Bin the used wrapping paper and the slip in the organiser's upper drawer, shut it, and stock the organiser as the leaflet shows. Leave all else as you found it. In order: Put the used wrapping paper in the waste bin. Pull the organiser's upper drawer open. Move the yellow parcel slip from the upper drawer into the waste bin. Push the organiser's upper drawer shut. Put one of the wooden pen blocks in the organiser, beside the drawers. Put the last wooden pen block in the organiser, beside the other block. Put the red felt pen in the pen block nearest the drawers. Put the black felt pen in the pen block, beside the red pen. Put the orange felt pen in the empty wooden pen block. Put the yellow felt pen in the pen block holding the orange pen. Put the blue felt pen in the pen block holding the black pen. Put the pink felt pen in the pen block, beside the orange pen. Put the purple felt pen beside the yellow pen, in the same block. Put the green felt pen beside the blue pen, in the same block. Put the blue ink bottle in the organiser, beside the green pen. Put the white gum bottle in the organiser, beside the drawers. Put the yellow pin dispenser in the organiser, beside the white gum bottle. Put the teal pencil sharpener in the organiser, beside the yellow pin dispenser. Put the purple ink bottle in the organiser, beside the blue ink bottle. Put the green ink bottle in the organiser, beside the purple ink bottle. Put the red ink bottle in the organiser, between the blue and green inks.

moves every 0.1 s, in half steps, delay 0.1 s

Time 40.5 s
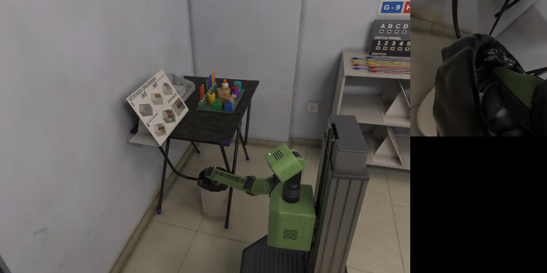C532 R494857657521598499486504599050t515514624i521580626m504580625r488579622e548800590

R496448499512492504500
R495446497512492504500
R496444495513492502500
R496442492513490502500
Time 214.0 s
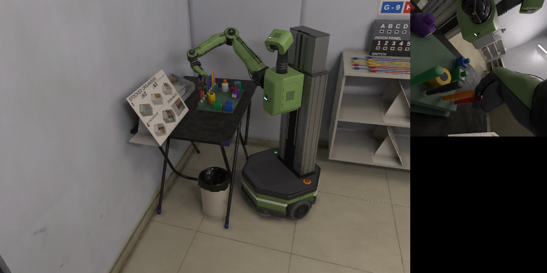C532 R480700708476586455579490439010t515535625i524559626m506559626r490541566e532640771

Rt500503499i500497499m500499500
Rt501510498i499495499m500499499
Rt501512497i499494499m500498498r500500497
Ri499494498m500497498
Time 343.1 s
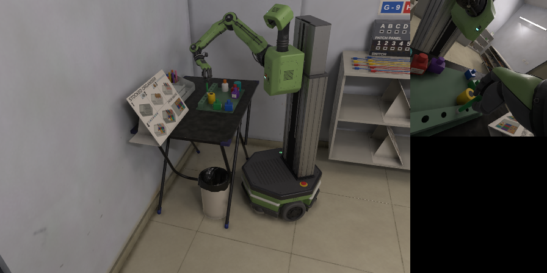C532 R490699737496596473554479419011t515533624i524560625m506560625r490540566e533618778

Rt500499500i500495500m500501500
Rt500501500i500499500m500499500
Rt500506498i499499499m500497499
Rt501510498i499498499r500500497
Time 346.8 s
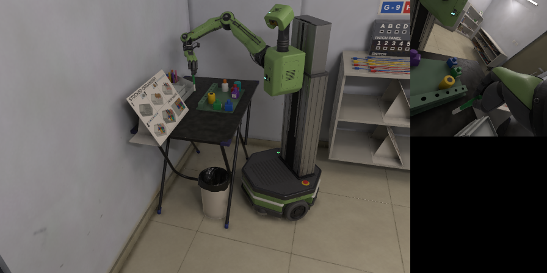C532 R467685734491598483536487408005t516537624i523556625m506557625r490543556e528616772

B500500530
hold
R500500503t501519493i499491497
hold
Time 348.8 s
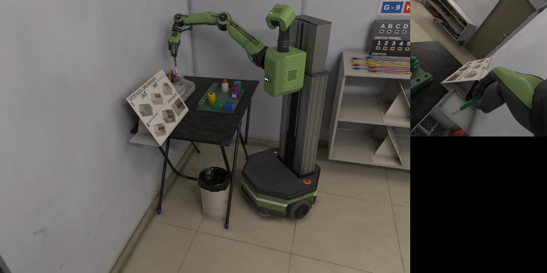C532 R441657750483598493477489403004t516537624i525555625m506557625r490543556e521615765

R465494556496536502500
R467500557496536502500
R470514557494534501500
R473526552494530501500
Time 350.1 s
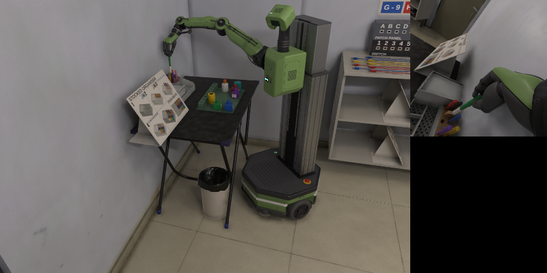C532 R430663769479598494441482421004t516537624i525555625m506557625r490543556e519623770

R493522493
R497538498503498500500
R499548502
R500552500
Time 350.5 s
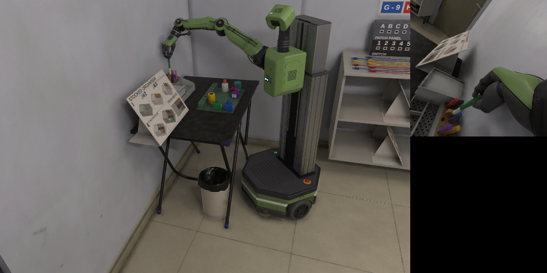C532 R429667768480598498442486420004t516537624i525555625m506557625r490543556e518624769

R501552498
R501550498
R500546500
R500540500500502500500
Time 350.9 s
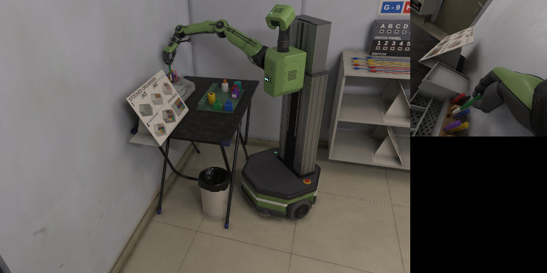C532 R429678768480598498442486420004t516537624i525555625m506557625r490543556e518628771

R500524500
hold
hold
hold
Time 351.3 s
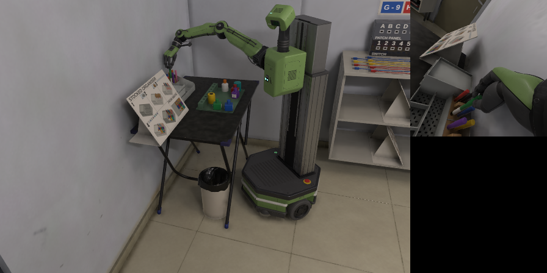C532 R429684768480598498441486420004t516537624i525555625m506557625r490543556e519629772

hold
R500502500
R501506498
R501510498
R500510500
R500510500
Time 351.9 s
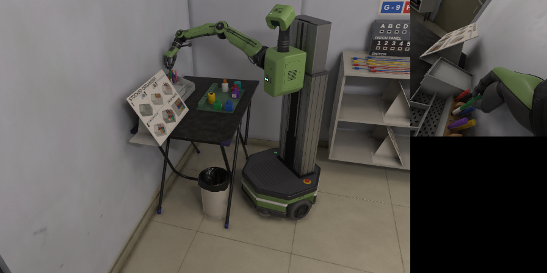C532 R429685768480598498441486420004t516537624i525555625m506557625r490543556e519630772

R500510500500502500500
hold
R500502500
hold
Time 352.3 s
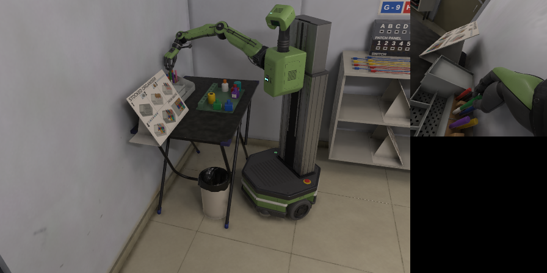C532 R429687768480598498441486421004t516537624i525555625m506557625r490543556e519630773

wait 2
R500516500500502500500
R501534498500504500500
R501546498500506500500
R500544500500508500500
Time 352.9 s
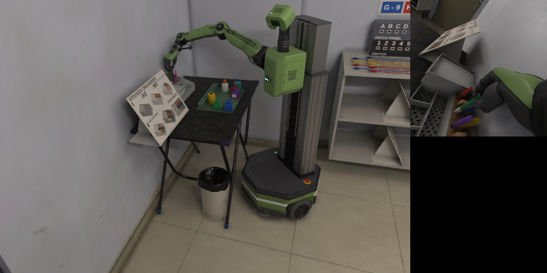C532 R429691768480598499440487421004t516537624i525555625m506557625r490543556e519631773

R500536500500506500500
R500526500500506500500
R501514498
R500506500
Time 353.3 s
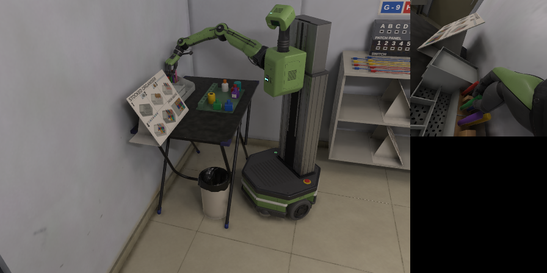C532 R429698768480598500436487424004t516537624i525555625m506557625r490543556e519634775

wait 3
Rt501510497i498496499m500495498
Rt500499500i500499500m500499500
Rt500499500i500501500m500501500
Rt500498500i500503500m500503500
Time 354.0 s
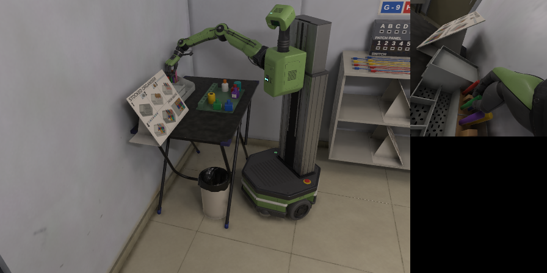C532 R429699768480598500435487425007t516535625i525556625m507558625r490543556e519634775

Rt500497500i500504500m500504500
Rt500494500i500508500m500507500r500499502
Rr500499505
Ri499504500m500503500r500498506
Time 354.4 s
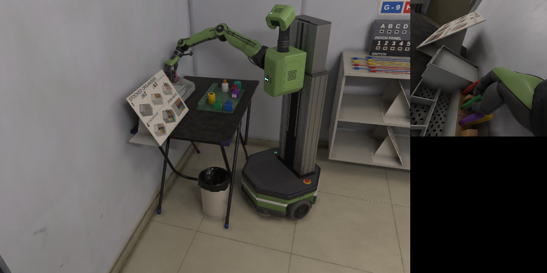C532 R429699768480598500435487425018t515530625i525562625m507564625r490542557e519634775

Rr500498506
Ri499501500r500499505
R500488500500498500500
R500468500498496499500
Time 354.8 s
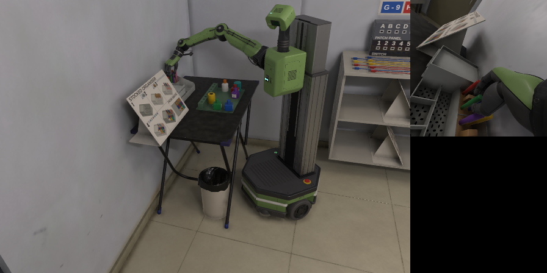C532 R429699768480598500435487425022t515528625i524565625m507565625r490540565e519634775

R500454493498492499500
R501456481500492497500
R504468459500488497500
R510484426499484494500
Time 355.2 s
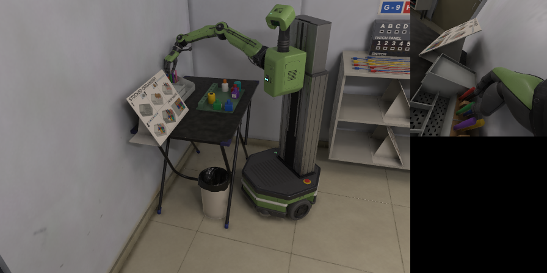C532 R429691766481598498439487422022t515528625i523566625m507565625r490540566e519631773

R519498403497480493500
R529504393499478492500
R536506393499478492500
R544508396500478493500
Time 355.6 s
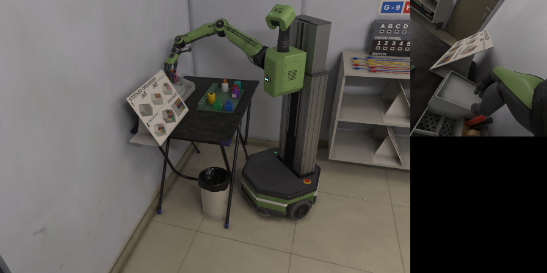C532 R434690746487599495451489414022t515528625i523566625m507565625r490540566e518625769

R551512401500478493500
R558512404501478491500
R565514409501478491500
R571514413501480491500
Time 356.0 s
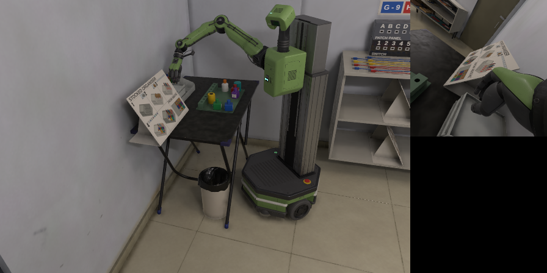C532 R444693725494600495465493407022t515528625i523566625m507565625r490540566e518619764

R577516419501480491500
R584516427503480490500
R589518433504480491500
R593518438504480491500e507474480
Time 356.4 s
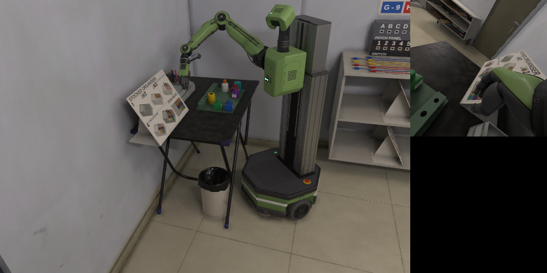C532 R461697708501600497478497402022t515528625i523566625m507565625r490540566e519613760

R595518445505480489500
R600520453505480489500
R602516460505480489500
R606518467505482489500
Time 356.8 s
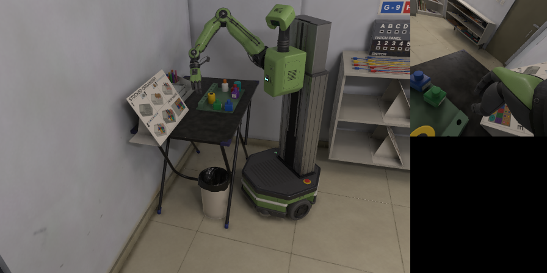C532 R482701697508600502493502400022t515528625i523566625m507565625r490540566e520607755

R606518475506482487500
R607518480508482489500
R605518486507484490500
R603516492507486490500
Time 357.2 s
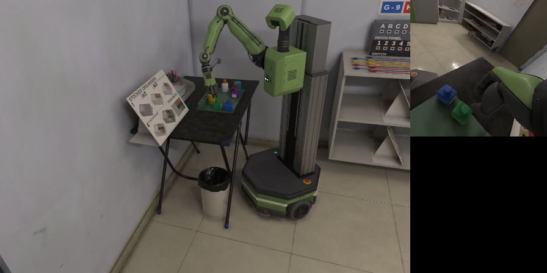C532 R504704692515598509506508400022t515528625i523566625m507565625r490540566e522602750

R589514499505488489500
R565514502503490492500
R538510502503494495500
R516504502
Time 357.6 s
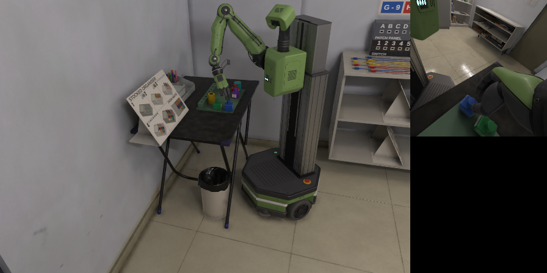C532 R521707692520597514514511402022t515528625i523566625m507565625r490540566e522600747

hold
hold
R500500500
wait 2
Rt500492500i500508500m500508500
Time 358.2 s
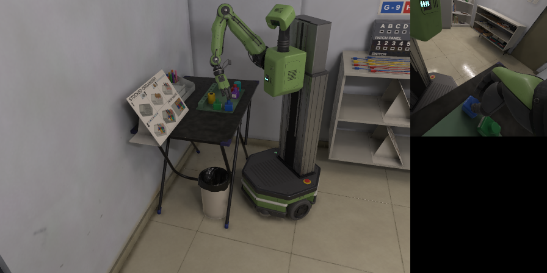C532 R522708692520597515515512402022t515528625i523566625m507565625r490540566e522599746

hold
hold
hold
hold
hold
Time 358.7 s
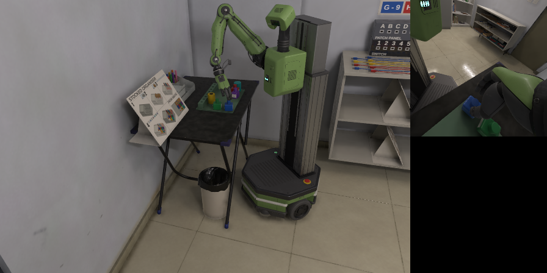C532 R522708692520597515515512402038t515521625i523573625m507573625r490540566e522599746

R500506500
R500518500499502502500
R500526500499504502500
R500526500498506499500
R500522500500506500500
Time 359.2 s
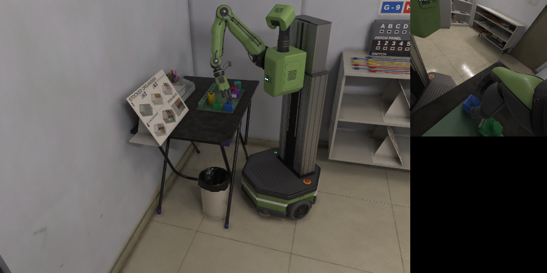C532 R522711692520597514513511402038t515521625i523574625m507573625r490540566e520602746

R500520500500506500500
R500514500500506500500
hold
hold
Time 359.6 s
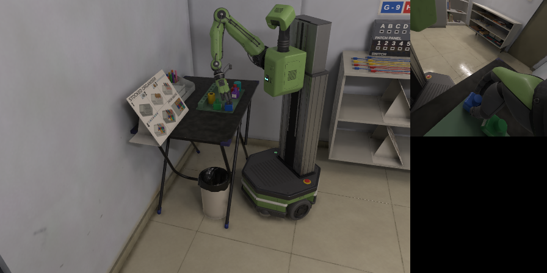C532 R522715692521597512509511401038t515521625i523574625m507573625r490540566e517605747

hold
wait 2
Rt500506500i500495500m500495500
hold
Rt500506500i500495500m500495500
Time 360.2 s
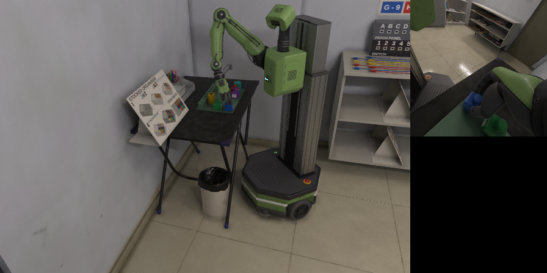C532 R522715692521597512508511401032t515523625i523571625m507571625r490540566e517605747

Rt500505500i500495500m500495500
Rt500504500i500495500m500495500
Rt499505500i500495500m500495500
Rt499504500i500495500m500495500
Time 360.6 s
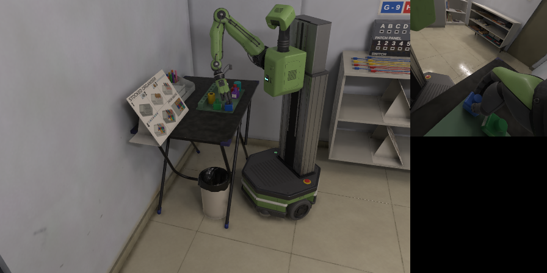C532 R522715692521597512508511401020t516530625i523564625m507564625r490540566e517605747

Rt499500500i500495500m500499500
Ri500497500
Rt501510497i500497499m500495498
Rt502519495i499494498m499492497r500500497
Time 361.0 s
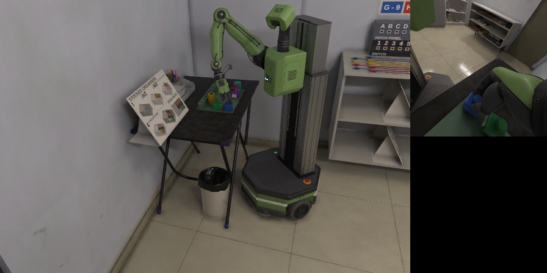C532 R522715692521597512508511401018t515529625i524561626m507563626r490540566e517605747

Rt502518495m499492497
Ri499493498m499492497r500500497
Rr500500497
Ri498493497
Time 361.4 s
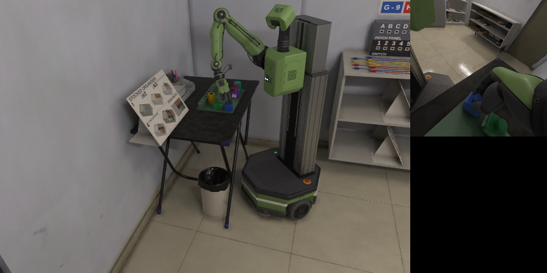C532 R522715692521597512509511401014t515532624i524561626m506562625r490540562e517605747

Rr500500497
hold
R500498500m500492497r500501497
R500486500e500486500
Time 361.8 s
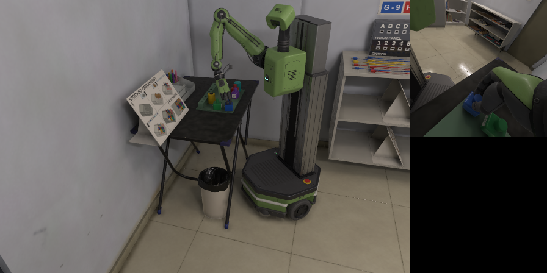C532 R522715692521597512509511401014t515532624i523561625m506562625r490540559e517605747

R500472500e500470500
R500458500t501515495i499492498r500501499e501458498
R500446500e506448499
R500442500t501517494i499491497m500491496r500501499e508446499
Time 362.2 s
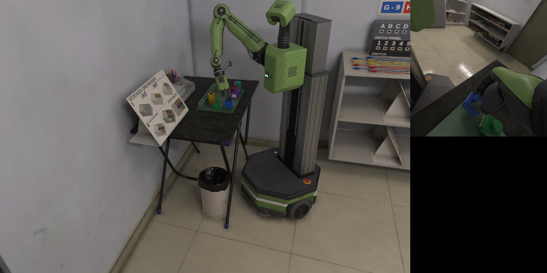C532 R522708692521597512508511401014t515533624i524562625m506562626r490542557e517600747

R502448501t501518494i498490497m500490496r500501499e504450501
R502452501t501520493i498489496m500489495e500454500
R502454501t502521492e500454500
R500452500e500454500
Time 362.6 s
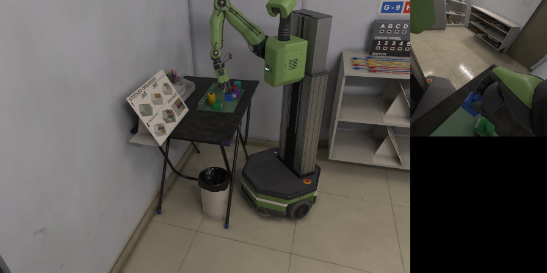C532 R522697692521597513509511401014t515533624i523561625m506562626r490543556e518589747

R500454500e500454500
R499456502e500456500
R500462503e494460501
R502474501e494472501
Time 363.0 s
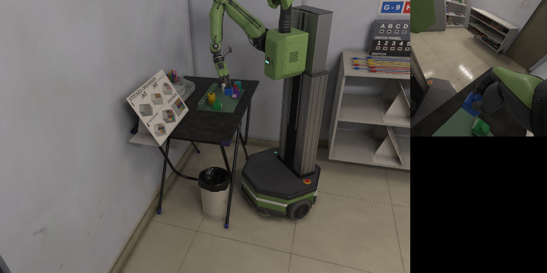C532 R522688692521597513509511401014t515533624i524561625m506563626r490543556e518579747

hold
R500498500
hold
hold
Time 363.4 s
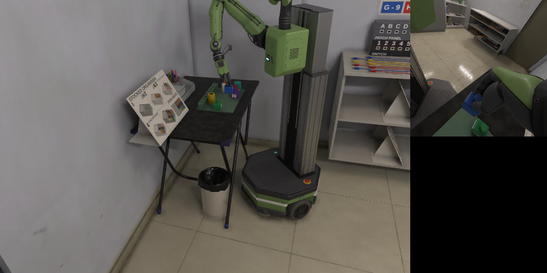C532 R522686692521597512508511401014t515533624i524561625m506563626r490543556e517576747

hold
R500496500
R500488500e500488500
R500472500e500472500
R500458500e500458500
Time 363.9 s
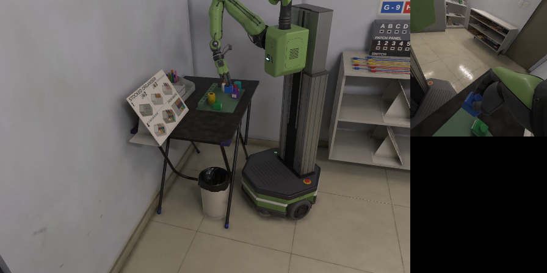C532 R522685692521597512508511401014t515533624i524561625m506563626r490543556e517575747

R500448500e506450499
R500444500e506446499
R502444501t501520493i498489496m500488495e506446499
R502450501e503452500
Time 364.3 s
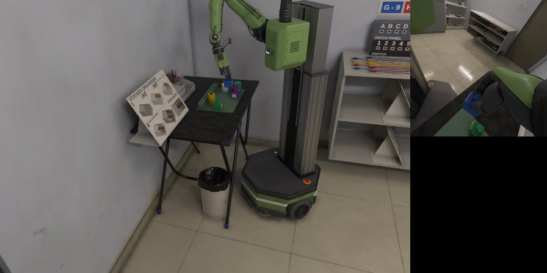C532 R522674692521597513509511401014t515533624i524561625m506563626r490543556e518565747

R502458501e497458500
R500470500e492468501
Re494484501
R500496500
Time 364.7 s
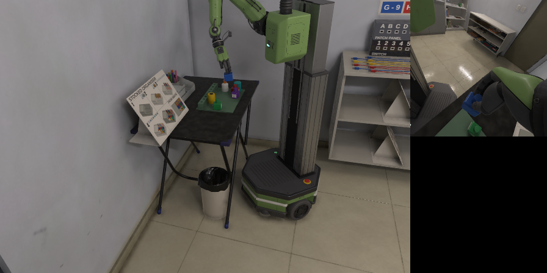C532 R522665692521597512508511401014t515533624i524561625m506563626r490543556e517556747

hold
hold
hold
B500500502
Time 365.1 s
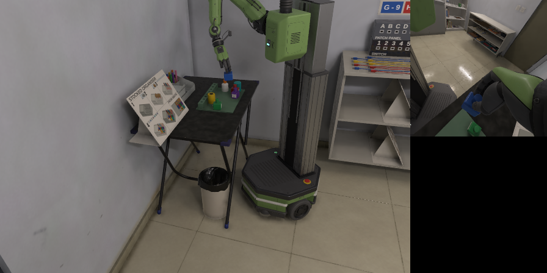C532 R522665692521597512508511401014t515533624i524561625m506563626r490543556e517555747

B500500511
B500500524
B500500532
B500500528
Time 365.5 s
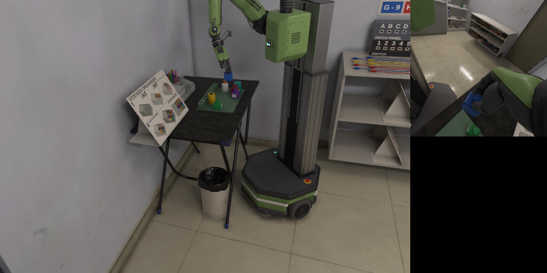C532 R522665689520597513512511401014t515533624i524561625m506563626r490543556e515555745

hold
hold
hold
hold
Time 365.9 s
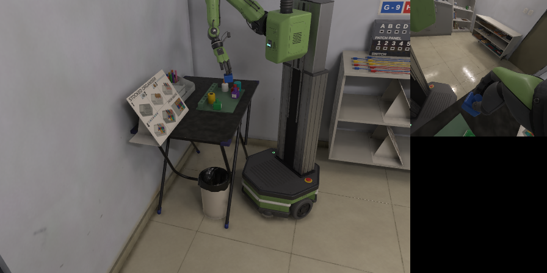C532 R522665685520597514517511402014t515533624i524561625m506563626r490543556e512555740

hold
R521504498496502495500
R536510498493508490500t503520493i498489496
R528516495487516491500
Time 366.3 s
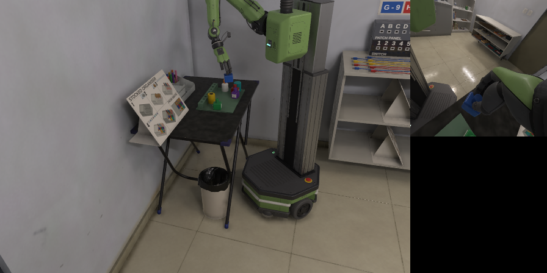C532 R523665685521597513516510402014t514533624i524561625m506563626r490543556e512556741

R507520490483524496500
R488522486481530499500
R472522488482534504500
R463520491485536507500
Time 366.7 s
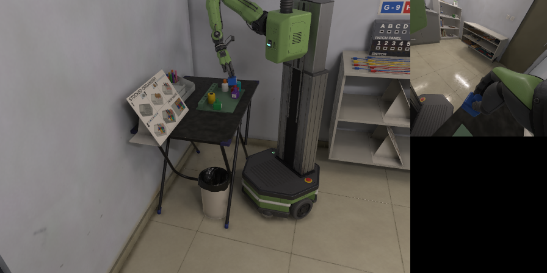C532 R526669682526597498500498400014t515533624i524561625m506562626r490543556e510568753

R460516494487536508500
R458514497487536508500
R456512500490536507500
R453512504491538509500
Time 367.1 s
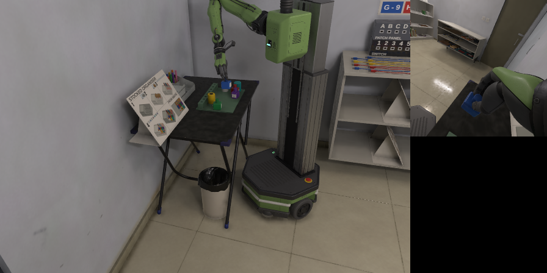C532 R517673680519597482475487404014t515533624i524561625m506562626r490543556e512581766

R452510505493538510500
R453506508493538510500
R452504513493536510500
R453504518494536508500
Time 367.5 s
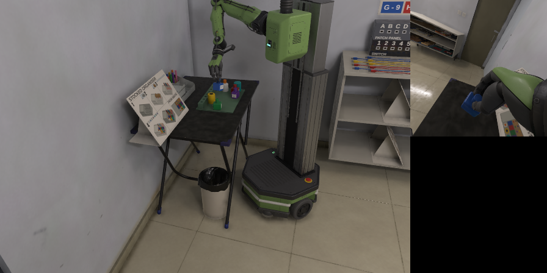C532 R507675682506596473451480415014t515533624i524561625m506562626r490543556e517591775

R451502521496538509500
R451500524496538509500
R453500525496538509500
R455498529494538508500
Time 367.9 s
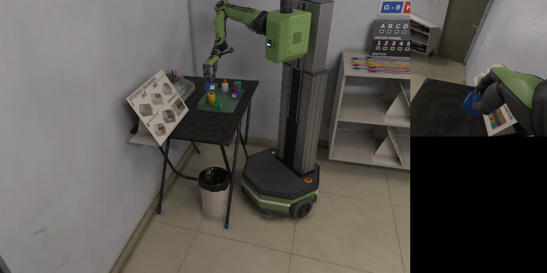C532 R496676686493595470431473432014t515533624i524561625m507562626r490543556e523601781

R456496530495538507500
R459494534497538508500
R460494535497538508500
R462494537495538507500
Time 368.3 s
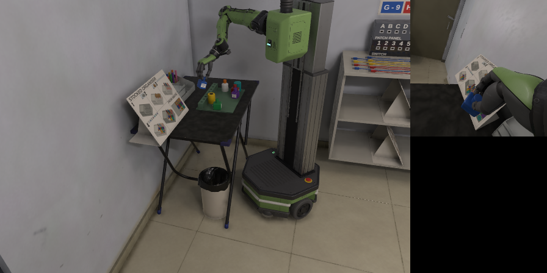C532 R486675692480593471417467454014t515533624i524561625m507562626r490543556e528611786

R463492538495538507500
R467492540495540507500
R470490542495540507500e522544503
R473488542495538504500e512538501
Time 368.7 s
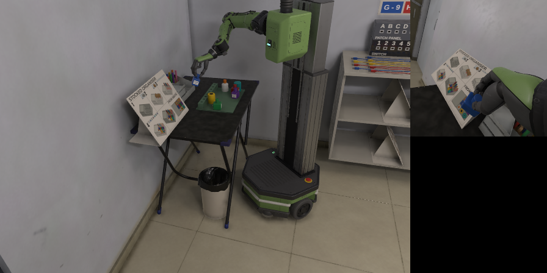C532 R478674701468591475409462480014t515533624i524561625m507562626r490543556e534621788

R476488541495538504500e516540499
R478488541494538505500e522550496
R481488541492538504500e519556494
R484486540492538504500
